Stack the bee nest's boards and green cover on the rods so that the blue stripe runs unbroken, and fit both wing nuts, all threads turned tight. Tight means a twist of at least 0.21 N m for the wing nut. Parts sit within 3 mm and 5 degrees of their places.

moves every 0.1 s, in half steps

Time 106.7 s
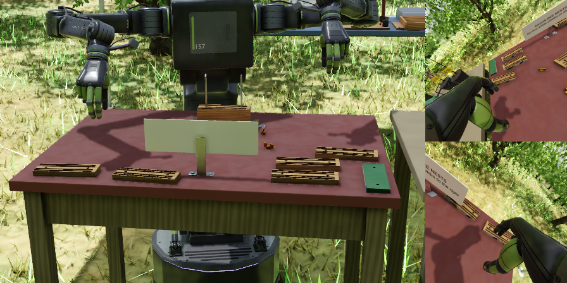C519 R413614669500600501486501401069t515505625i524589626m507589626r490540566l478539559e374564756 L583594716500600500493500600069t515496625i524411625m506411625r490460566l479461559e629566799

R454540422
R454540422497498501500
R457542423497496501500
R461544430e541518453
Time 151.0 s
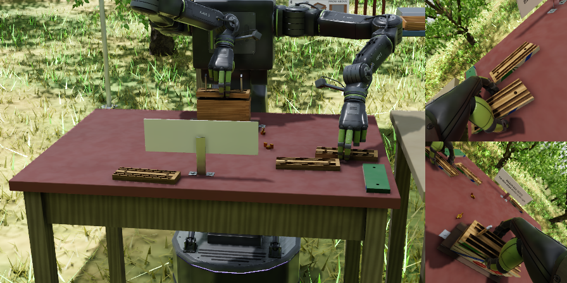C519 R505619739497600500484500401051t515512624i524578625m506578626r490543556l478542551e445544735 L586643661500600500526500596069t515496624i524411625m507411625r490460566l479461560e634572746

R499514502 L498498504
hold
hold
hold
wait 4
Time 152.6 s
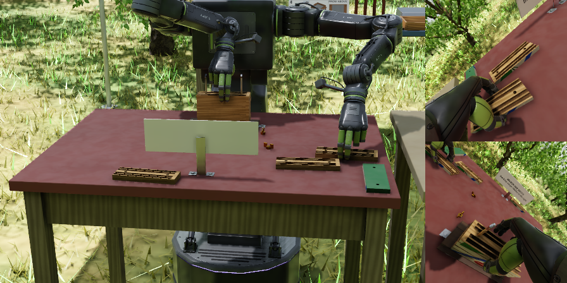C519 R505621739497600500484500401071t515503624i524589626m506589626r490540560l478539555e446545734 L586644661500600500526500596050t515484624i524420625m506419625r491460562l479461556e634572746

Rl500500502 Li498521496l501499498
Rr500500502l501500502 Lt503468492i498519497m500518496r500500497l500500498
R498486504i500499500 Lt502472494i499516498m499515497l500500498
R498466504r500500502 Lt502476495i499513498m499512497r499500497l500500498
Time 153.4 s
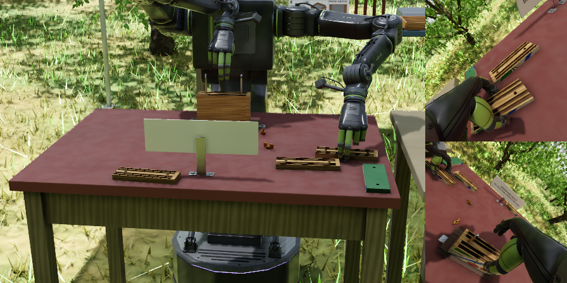C519 R505601739497600500484500401069t515505624i524588626m506589626r490541565l478539559e441535740 L586644662500600500526500596051t515487624i523421626m506420626r490459557l478459552e634572746

R468416493 L497488501t502480497i499510499m500510498r499499499
R432440485 L497468501t502476495i499512498m500512497r499498499
R405468476 L487448509t502474495i499513498m500513497
R393488472499500497500 L468436524
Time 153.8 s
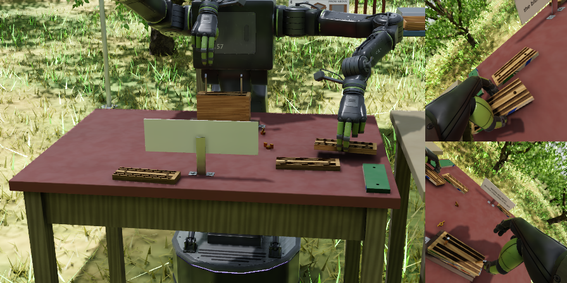C519 R489590734498600500484500401069t515505624i524588626m506589626r490541566l478539559e422533749 L584636663500600500526500597050t515486624i523421625m507421625r490458556l478458551e634571747

R392498471 L448434539
R392502471e393548579 L432442553500498500500e501482503
R393504472500502500500 L424454561t502476495m499512497e497482496
R395504473 L421462562503498499500
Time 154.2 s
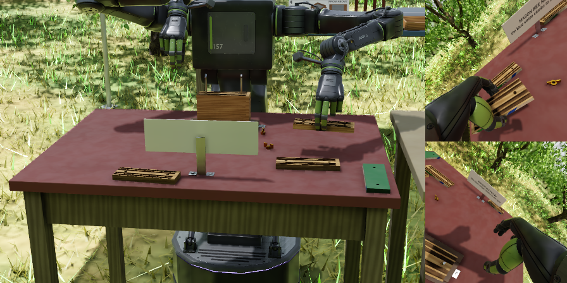C519 R465591728499600501483500401069t515505624i524588626m506589626r490541566l478539559e397544767 L570625674500600499525501597050t515486624i523421625m506421625r490458556l478458551e635567748

R394504471498500499500 L418464562503498499500
R394504471 L416464562
R395504473 L418464562502498501500
R401502474500500500500 L418464562t501477496i499512498e465474458
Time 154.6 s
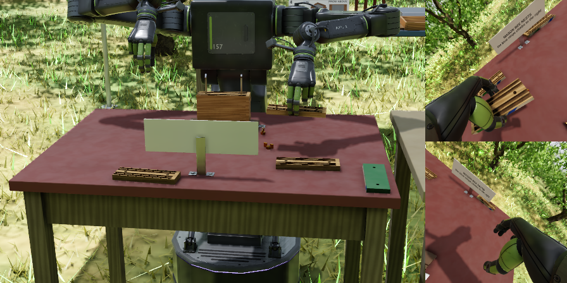C519 R442593722499600500483500401069t515505624i524588626m506589626r490541566l478539559e385556787 L551617688499600500523500597050t515486624i523421625m506421625r490458556l478458551e631565742

R417502479 L418464562501498498500
R440502486498502499500 L420464563501498498500
R464500491 L421462562
L422464560503498499500
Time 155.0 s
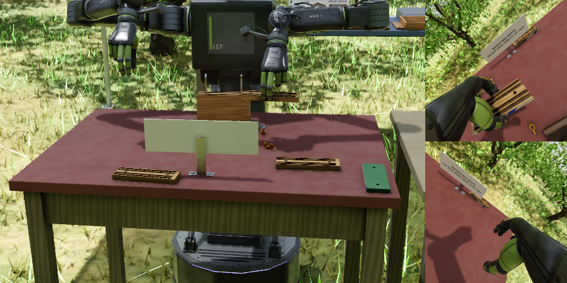C519 R430593719500600500482500402069t515505624i524588626m506589626r490541566l478539559e382561796 L533609701500600500521500598050t515486624i523421625m506421625r490458556l478458551e619558731

L421464562
L421464562500498500500
L421462562500498500500e399452460
L421462562500498500500e395448469
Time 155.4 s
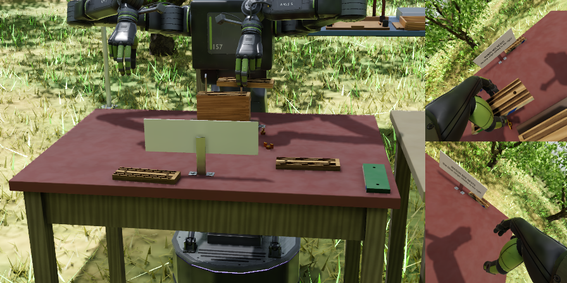C519 R430593719500600500483500402069t515505624i524588626m506589626r490541566l478539559e382561796 L516601715500600500520500598050t515486624i523421625m506421625r490458556l478458551e598549720

R501498503 L425464559500498500500
L427466558502498501500
L439472548503498499500
L458478535
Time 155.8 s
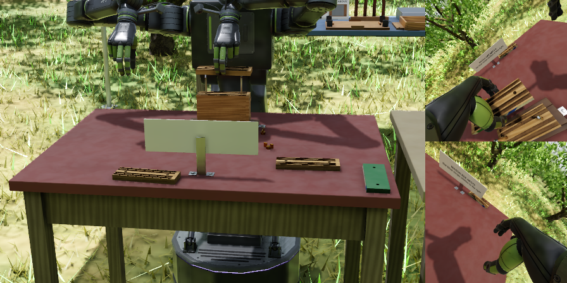C519 R430593719500600500482500402069t515505624i524588626m506589626r490541566l478539559e382561796 L500595726500600500518500598050t515486624i523421625m506421625r490458556l478458551e576541717

L477486520
L494494508499500502500
hold
hold
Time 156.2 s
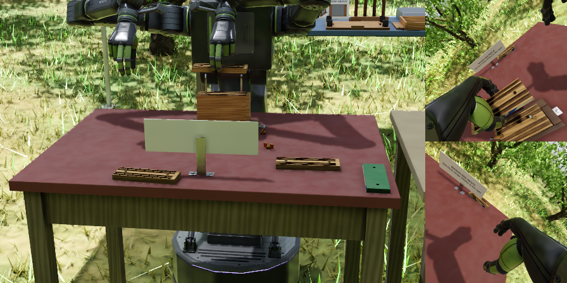C519 R430593719500600500482500402069t515505624i524588626m506589626r490541566l478539559e382561796 L498594728500600500518500598050t515486624i523421625m506421625r490458556l478458551e572539717

hold
hold
hold
R506498501 L504498502
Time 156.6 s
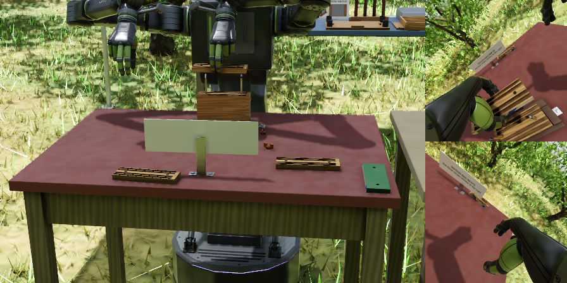C519 R430593719500600500482500402069t515505624i524588626m506589626r490541566l478539559e382561796 L498594728500600500518500598050t515486624i523421625m506421625r490458556l478458551e572539717

hold
L504498500
hold
hold
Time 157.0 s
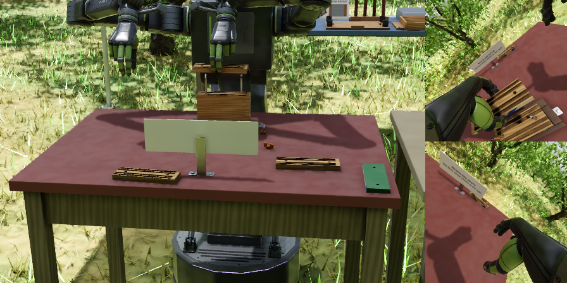C519 R431593719500600500482500402069t515505624i524588626m506589626r490541566l478539559e382561796 L499594728500600500518500598050t515486624i523421625m506421625r490458556l478458551e572539717

L506500519
L510500534
L511500546
L514504549e480470515
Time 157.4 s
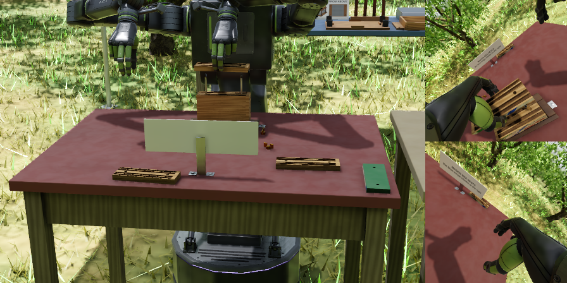C519 R431593719500600500482500402069t515505624i524588626m506589626r490541566l478539559e382561796 L500595735499600500518500598050t515486624i523421625m506421625r490458556l478458551e570538718

L512510539500498500500e481466515
L508516524e484480510
L504518511500500500500e488496503
L503516504
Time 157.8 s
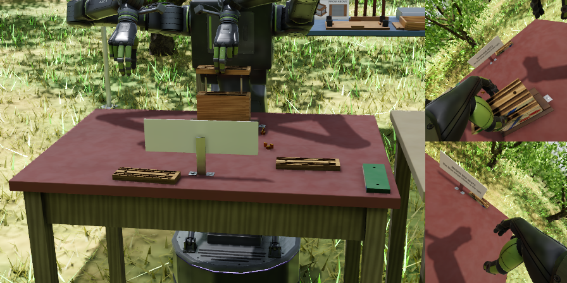C519 R431593719500600500482500402069t515505624i524588626m506589626r490541566l478539559e382561796 L501599739499600499517501598050t515486624i523421625m506421625r490458556l478458551e567533720

L502514501
L502512501
hold
hold
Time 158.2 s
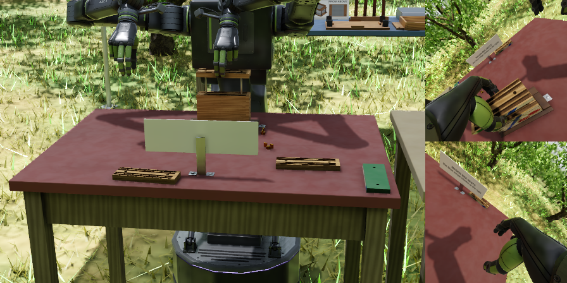C519 R431593719500600500482500402069t515505624i524588626m506589626r490541566l478539559e382561796 L501601739499600500518500598050t515486624i523421625m506421625r490458556l478458551e566535719

hold
L504500502
L504502502
L504508502
L502514501
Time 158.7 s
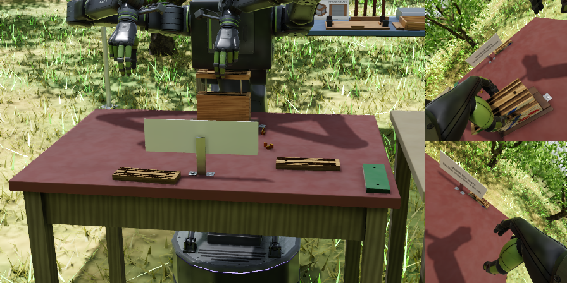C519 R431593719500600500482500402069t515505624i524588626m506589626r490541566l478539559e382561796 L501602739499600500518501598050t515486624i523421625m506421625r490458556l478458551e566535719

L502510501
hold
L504504502
hold
L504502502
L504496502
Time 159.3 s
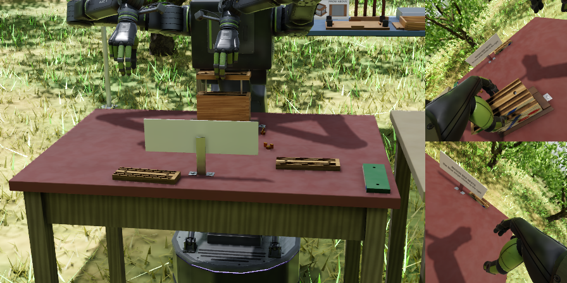C519 R431593719500600500482500402069t515505624i524588626m506589626r490541566l478539559e382561796 L501603739499600499518501598050t515487624i523421625m506421625r490458556l478458551e565536719

L504490502
L502490501t501475495
hold
L504504502
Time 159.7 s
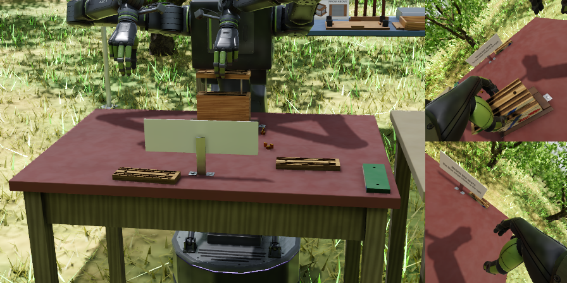C519 R431593719500600500482500402069t515505624i524588626m506589626r490541566l478539559e382561796 L501602739499600500518501598050t515486624i523421625m506421625r490458556l478458551e566535719

L503512504
L503512504t501476496
hold
hold
L502498501
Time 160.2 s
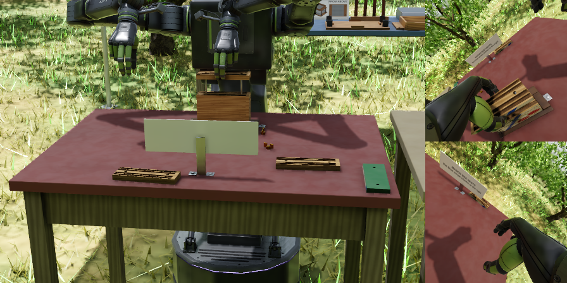C519 R431593719500600500482500402069t515505624i524588626m506589626r490541566l478539559e382561796 L501603739499600499518501598050t515486624i523421625m506421625r490458556l478458551e565536719

L502490501
L504490502
L504494502
L504506502
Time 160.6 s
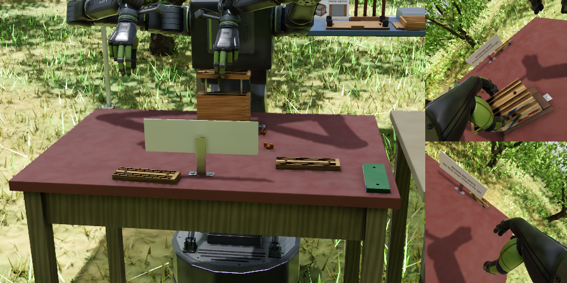C519 R431593719500600500482500402069t515505624i524588626m506589626r490541566l478539559e382561796 L501602739499600500518500598051t515487624i523421625m506421625r490458556l478458551e566535719

L504512502
L504510502
hold
hold
L502498501
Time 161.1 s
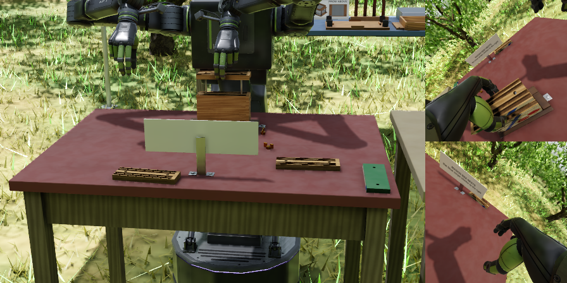C519 R431593719500600500482500402069t515505624i524588626m506589626r490541566l478539559e382561796 L501603739499600499518501598050t515487624i523421625m506421625r490458556l478458551e565536719

L502490501501500503500
L502490501t501475495
hold
L501504503
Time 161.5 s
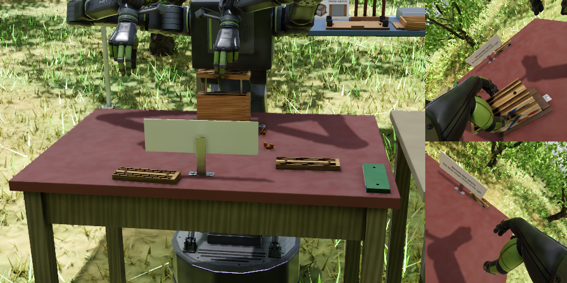C519 R431593719500600500482500402069t515505624i524588626m506589626r490541566l478539559e382561796 L501602739498600500518500598050t514487624i523421625m506421625r490458556l478458551e566536719

L501512503
L502510501
hold
L504498502
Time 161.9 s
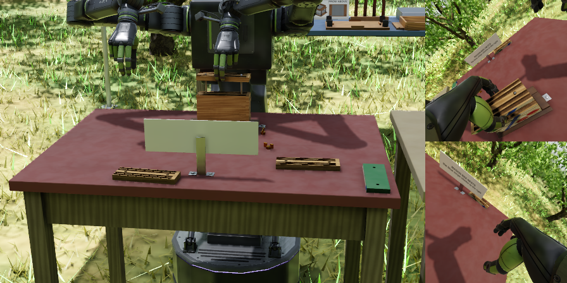C519 R431593719500600500482500402069t515505624i524588626m506589626r490541566l478539559e382561796 L501604739498600500518500598050t514487624i523421625m506421625r490458556l478458551e566537718

hold
L502500501
L502514501500498500500
L504532502
L504544502
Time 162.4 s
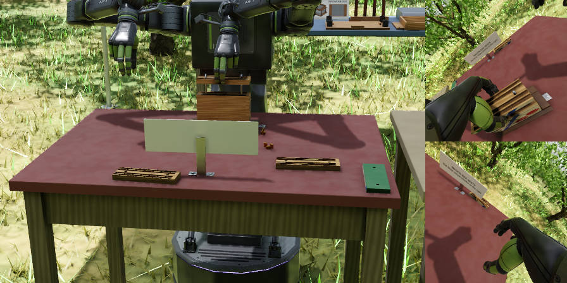C519 R431593719500600500482500402069t515505624i524588626m506589626r490541566l478539559e382561796 L501607739498600500517500599050t514487624i523421625m506421625r490458556l478458551e564539717

L504546502t502476496
L504536502
L504522502e489508499
L504510502
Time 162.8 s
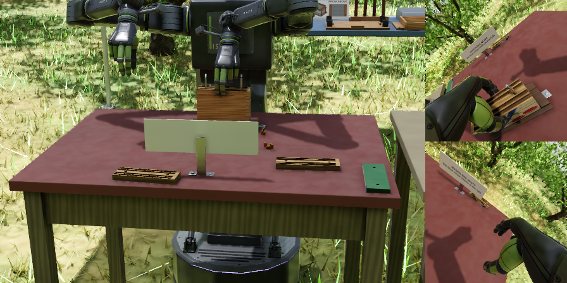C519 R431593719500600500482500402069t515505624i524588626m506589626r490541566l478539559e382561796 L501616739498600500517500599051t515487624i523421625m506421625r490458556l478458551e561544716

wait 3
Lt500488499i500506500m500506499
Lt500499500i500500501m500501500
Lt500502500i500498500m500498500
Lt500504500i500496500m500496500
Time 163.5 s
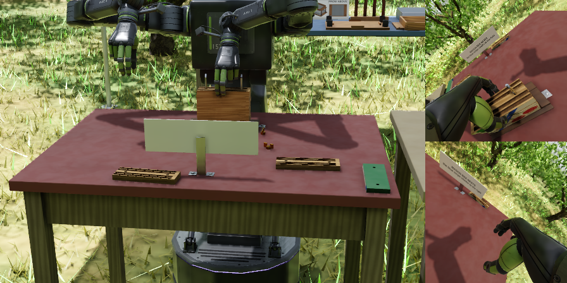C519 R431593719500600500482500402069t515505624i524588626m506589626r490541566l478539559e382561796 L501616739498600500517501599054t515489624i524420626m506420625r490458556l478458551e561543716

Lt500508500i500491499m500490500r500501502l500501501
Li500492500m500492500r501503503l500502504
Lt500504500i500495500r500502506l500501503
Lm500499500r500501504l501501505
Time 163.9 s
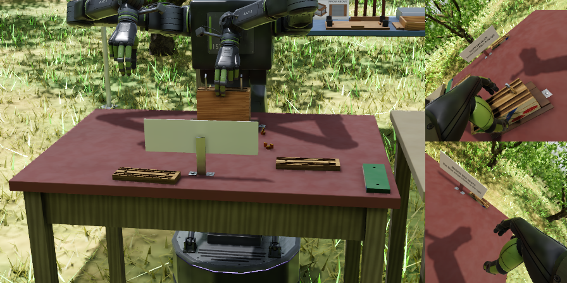C519 R431593719500600500482500402069t515505624i524588626m506589626r490541566l478539559e382561796 L501616739498600500517500599070t515496624i524411625m506411625r490460560l478460554e561543716

L501496503t500499500r500500503
Lr500500502l501501504
L502486501r500500502l500500502
L502468501r500500502l500500502
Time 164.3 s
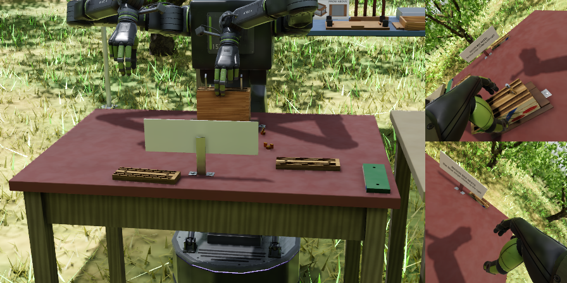C519 R431593719500600500482500402069t515505624i524588626m506589626r490541566l478539559e382561796 L501615739498600500517500599069t515495624i524411625m506411625r490460563l479461558e561543716

L502446501r500500502
L502424501r500500502
L512412495500502500500
L526412484500504500500
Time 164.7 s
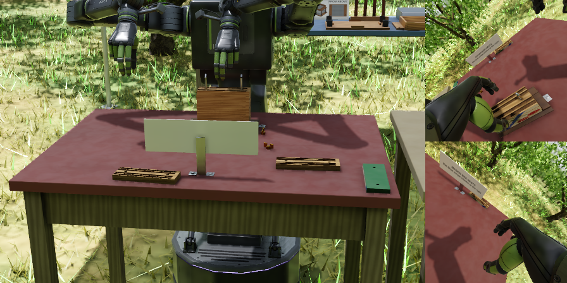C519 R430593719500600500482500402069t515505624i524588626m506589626r490541566l478539559e382561796 L502600739498600500517501599069t515495624i524411625m506411625r490460566l479461560e568535719

L547432467500506500500
L569460449500510500500
L584486438500512500500e636536522
L587500436500510500500e636548531
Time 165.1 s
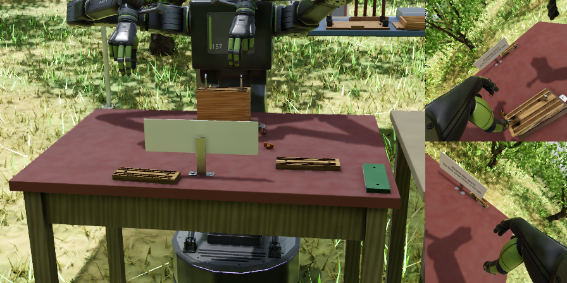C519 R431593719500600500482500402069t515505624i524588626m506589626r490541566l478539559e382561796 L515590728499600500523500597069t515495624i524411625m506411625r490460566l479461560e594537723

L587504436500512500500e630558544
L586506437497512501500e619560556
L586506437497510501500e604556564
L587506436498510499500
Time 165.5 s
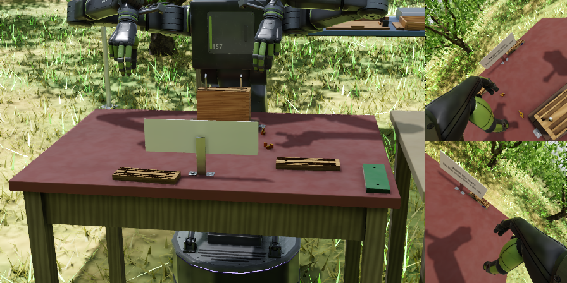C519 R431593719500600500482500402069t515505624i524588626m506589626r490541566l478539559e382561796 L535592713499600500531500595069t515495624i524411625m506411625r490460566l479461560e621550735

L584504437498512499500
L581504439498512499500
L567504450498510499500
L549502464498506499500
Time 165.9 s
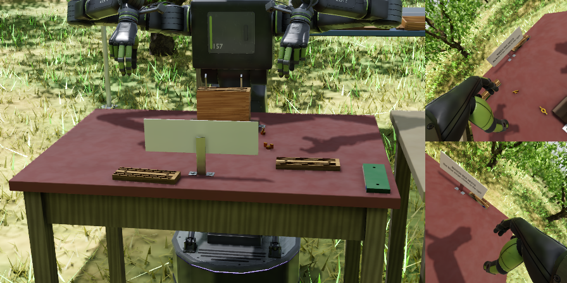C519 R431593719500600500482500402069t515505624i524588626m506589626r490541566l478539559e382561796 L552593700500600500539500592069t515495624i524411625m506411625r490460566l479461560e634559747

L528500480
L510498494
hold
hold
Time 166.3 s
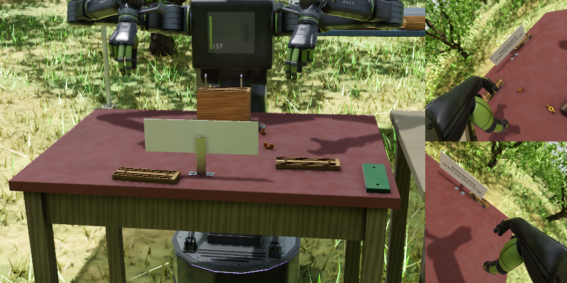C519 R431593719500600500482500402069t515505624i524588626m506589626r490541566l478539559e382561796 L556593697500600500540500592069t515495624i524411625m506411625r490460566l479461560e635561750

hold
hold
L499498502500502500500
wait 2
B500500501
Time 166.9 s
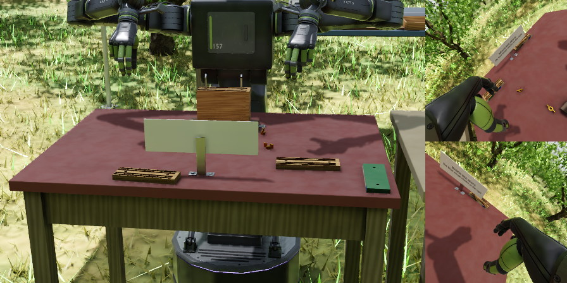C519 R431593719500600500482500402069t515505624i524588626m506589626r490541566l478539559e382561796 L555593697500600500541500591069t515495624i524411625m506411625r490460566l479461560e635561750

B500500511
B500499528
B501498545
B501498555
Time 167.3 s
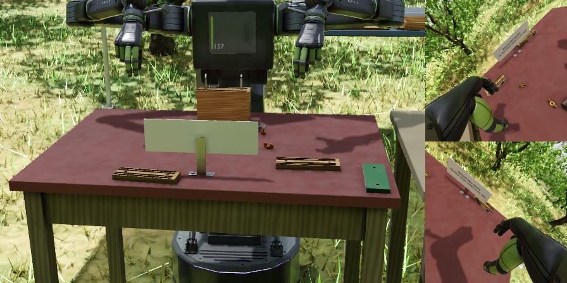C519 R438593713500600500490500400069t515505624i524588626m506589626r490541566l478539559e383561786 L563593700500600500534500594069t515495624i524411625m506411625r490460566l479461560e639561759

B501498557
B501498550
B500499536
B500500517
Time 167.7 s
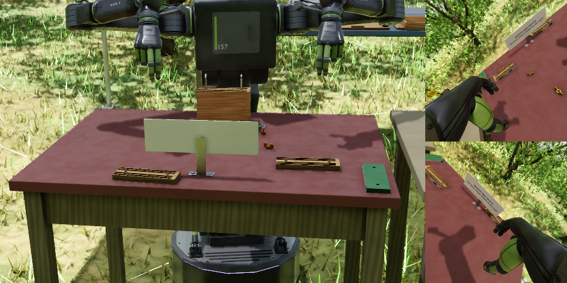C519 R452593702500600500505500400069t515505624i524588626m506589626r490541566l478539559e387561766 L579593708500600500519500598069t515495624i524411625m506411625r490460566l479461560e645561778

L498498504
hold
hold
hold
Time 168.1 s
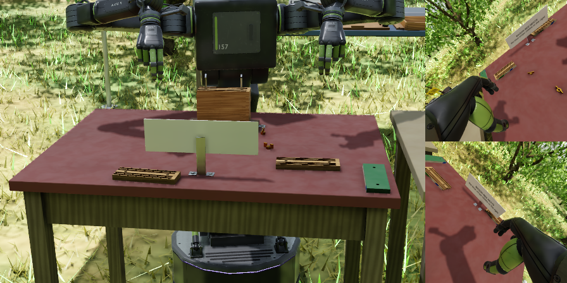C519 R453593701500600500506500400069t515505624i524588626m506589626r490541566l478539559e387561765 L579593709500600500518500598069t515495624i524411625m506411625r490460566l479461560e645561779

hold
L494508484
L487518463
L481532439500498500500
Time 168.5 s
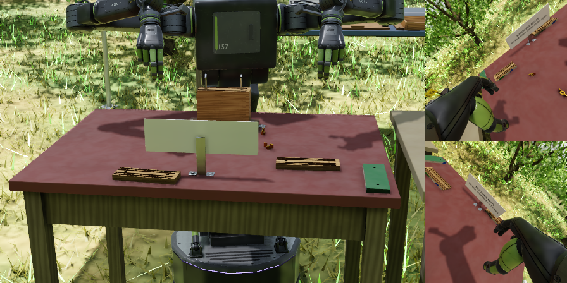C519 R453593701500600500506500400069t515505624i524588626m506589626r490541566l478539559e387561765 L577596703500600500518500598069t515495624i524411625m506411625r490460566l479461560e643561775

L474540421
L471544413
L471548410500498500500
L471546410e457508432
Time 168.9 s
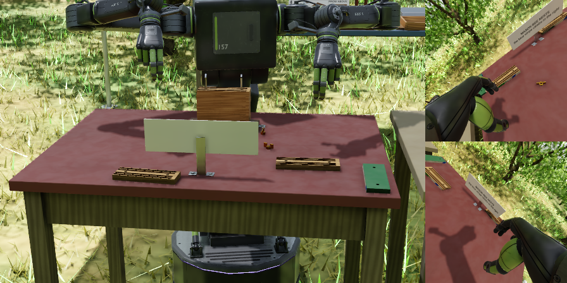C519 R453593701500600500506500400069t515505624i524588626m506589626r490541566l478539559e387561765 L571607684500600501517499598069t515495624i524411625m506411625r490460566l479461560e636563759

L471546410497498501500
L471546408
L471548408497498501500
L471548408497496501500
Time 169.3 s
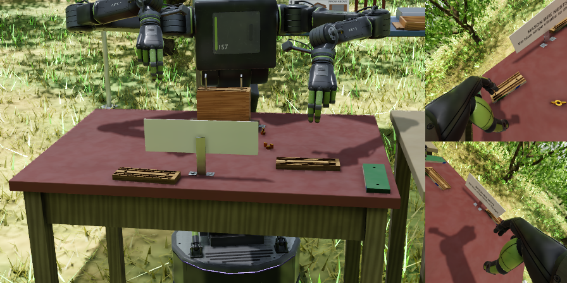C519 R453593701500600500506500400069t515505624i524588626m506589626r490541566l478539559e387561765 L564618664500600501516499599069t515495624i524411625m506411625r490460566l479461560e624567745

L471548410e431524442
L472550415e431524451
L476552426e432528458
L485546448498498499500
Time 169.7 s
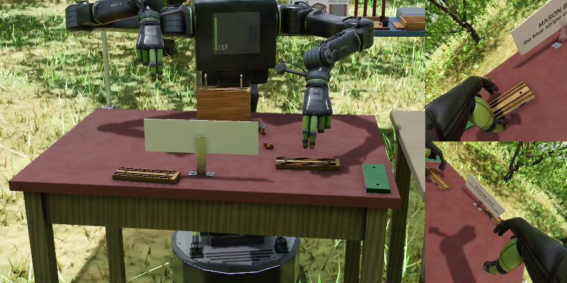C519 R453593701500600500506500400069t515505624i524588626m506589626r490541566l478539559e387561765 L558629646500600501515499599069t515495624i524411625m506411625r490460566l479461560e609573734

L493532472
L500518491
hold
L502496501497500501500
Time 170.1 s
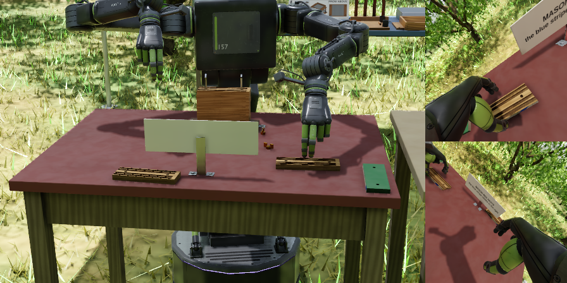C519 R453593701500600500506500400069t515505624i524588626m506589626r490541566l478539559e387561765 L557633644500600501515499599069t515495624i524411625m506411625r490460566l479461560e604575732

hold
hold
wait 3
L504496502
hold
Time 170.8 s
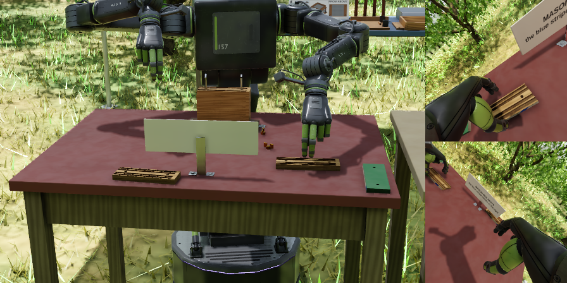C519 R453593701500600500506500400069t515505624i524588626m506589626r490541566l478539559e387561765 L557633644500600500515500599069t515495624i524411625m506411625r490460566l479461560e605575732

hold
hold
L502514501
L504528502500502500500
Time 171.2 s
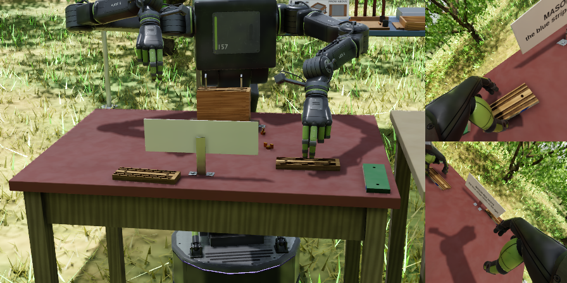C519 R453593701500600500506500400069t515505624i524588626m506589626r490541566l478539559e387561765 L557635644500600500515500599069t515495624i524411625m506411625r490460566l479461560e604576732

L504538502500504500500
L504538502
L502532501
L501522503
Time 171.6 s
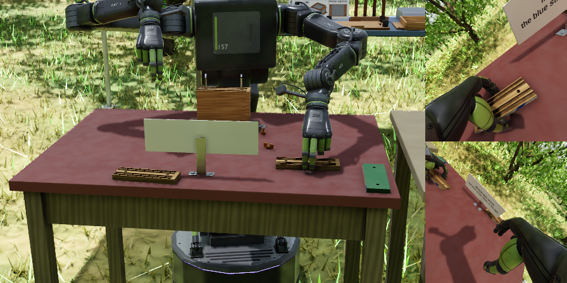C519 R453593701500600500506500400069t515505624i524588626m506589626r490541566l478539559e387561765 L558643643500600500517500599069t515495624i524411625m506411625r490460566l479461560e603581732

L501510503
hold
hold
hold
R493506488500502500500 L501498503t500489500i500512500m500512500
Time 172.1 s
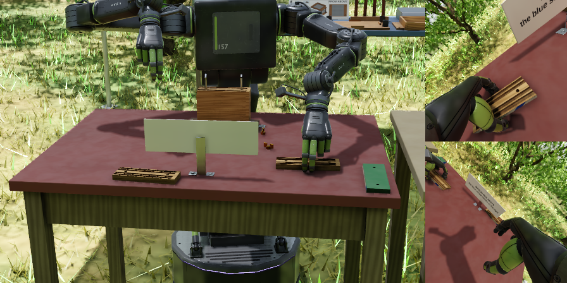C519 R453593701500600500506500400069t515505624i524588626m506589626r490541566l478539559e387561765 L558643643500600500517500599069t515495624i524411625m506411625r490460566l479461560e603581732

R481514471500504500500
R470524452500506500500 L502498501t500499500i500501500m500503500
R460532436500510500500 Lt501491499i500502499m500502499r500500499l500500499
R458536426500510500500 Lt502477496i499509499m500508498r500500497l500500497
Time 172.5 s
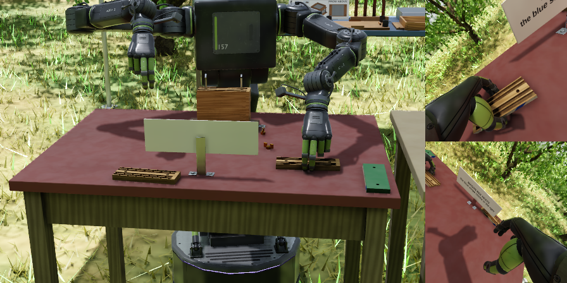C519 R446599691500600500501500400069t515505624i524588626m506589626r490541566l478539559e388563764 L558643643500600500517500599055t515488625i524418625m506419625r490460566l478461559e603581732

R460538423498510499500 Lt503464491i499518497m500516496l501500497
R463538420497512501500 L501496503m499517496r500500497
R469538418497512501500 Lt502466491i498521497m499520496r500500497l501499498
R477540415498512499500e528502451 Lm499520495l501500498
